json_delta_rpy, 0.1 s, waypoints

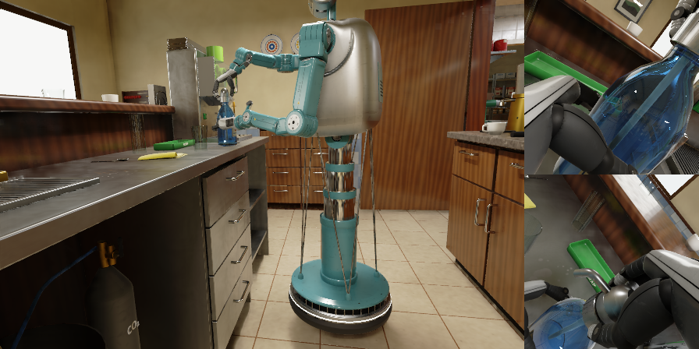R 536 70 1129, 1 0 -100, 82 57 1, 36, tips 15 20 124, 22 72 125, 4 70 125. L 534 75 991, 55 -80 -25, -82 -57 0, 91, tips 15 8 124, 21 -99 126, 4 -96 125. Base. Camera -274 1358 1026, 43 -89 -18, -90 -43 -4

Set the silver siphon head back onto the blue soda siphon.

{"right": {"position": {"x": -0.7, "y": -1.9, "z": -2.1}, "rotation": {"roll": 0.0, "pitch": 0.0, "yaw": -0.1}, "grip": 0.22, "thumb": {"thumb_x": 4.3, "thumb_y": 33.3, "thumb_z": -11.0}, "index": {"index_x": -2.1, "index_y": -21.3, "index_z": -6.0}, "middle": {"middle_x": 0.8, "middle_y": -9.5, "middle_z": -3.6}}, "left": {"position": {"x": -0.1, "y": -0.9, "z": -0.2}, "rotation": {"roll": 0.2, "pitch": 0.0, "yaw": -0.4}, "grip": 0.79, "thumb": {"thumb_x": 0.6, "thumb_y": -40.1, "thumb_z": 0.7}, "index": {"index_x": -0.2, "index_y": 18.3, "index_z": 2.4}, "middle": {"middle_x": 0.2, "middle_y": 10.8, "middle_z": -0.3}}, "base": {"forward": 0.7, "left": 0.1, "turn_left": 0.0}}
